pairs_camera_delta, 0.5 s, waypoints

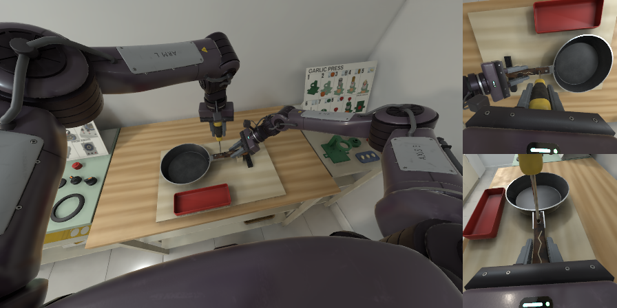R 6 -7 707, -75 51 42, -21 -78 58, 29. L -48 -82 587, 0 60 80, -100 3 -2, 29. Base. Camera 634, 0 -60 -80

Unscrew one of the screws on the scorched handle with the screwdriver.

R: position x=+0 y=+0 z=+0 rotation rx=+0.0 ry=+0.1 rz=+0.0 grip=-29 | L: position x=+0 y=-3 z=-4 rotation rx=+0.0 ry=+6.4 rz=+8.9 grip=-29 | base forward=+0 left=+0 turn_left=+0.0
